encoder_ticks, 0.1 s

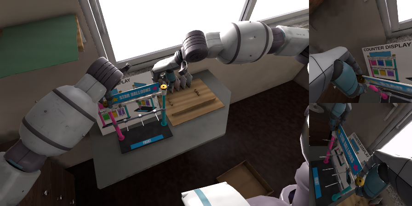R joints 127 25 -89 109 76 -63 40, 655 151 343, 1 -2 -100, 65 76 -1, 14, tips 20 34 153, 23 83 154, 9 54 88. L joints 108 77 -65 126 59 -104 87, 616 431 345, 1 -2 -100, -69 -72 1, 17, tips 22 -31 153, 23 -83 155, 9 -54 89. Torso joints 430. Base. Camera 132 279 865, 63 -9 -77, -21 -98 -5
3496,2333,1038,3292,2915,1327,2505,14,20,34,153,23,83,154,9,54,88,3273,2924,1309,3486,2724,870,3042,17,22,-31,153,23,-83,155,9,-54,89,430,0,0,2048

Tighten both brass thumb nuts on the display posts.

3484,2341,1047,3277,2969,1359,2396,12,22,35,153,23,80,154,8,54,93,3274,2897,1309,3478,2717,799,3110,9,21,-36,153,24,-77,155,8,-54,93,429,0,0,2048
